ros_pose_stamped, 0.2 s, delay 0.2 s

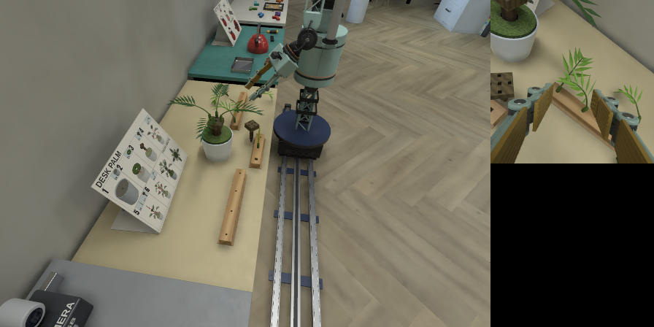R 363 667 939, 66 12 -74, 44 -86 25, 66. Base. Camera 219 1779 1583, 10 -68 -72, -99 -17 2
pose: {position: {x: 0.3629, y: 0.6668, z: 0.9389}, orientation: {x: 0.895, y: 0.263, z: 0.359, w: 0.036}}
gripper: {position: 0.0665}
base: {forward: 0.0000, left: 0.0000, turn_left: 0.000}

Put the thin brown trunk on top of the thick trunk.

pose: {position: {x: 0.3366, y: 0.7100, z: 0.9011}, orientation: {x: 0.837, y: 0.338, z: 0.427, w: -0.063}}
base: {forward: -0.0001, left: 0.0001, turn_left: 0.000}
